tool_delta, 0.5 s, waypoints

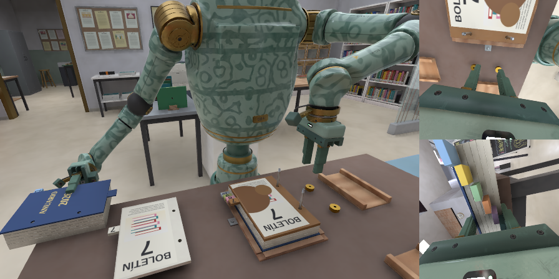R -392 379 478, 29 -1 -96, 0 100 -1, 48. L 257 280 471, 0 100 -1, -15 1 99, 38. Base. Camera 403, -1 40 92, 100 3 0

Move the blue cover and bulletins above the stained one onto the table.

R499506500501500499490 L499500500
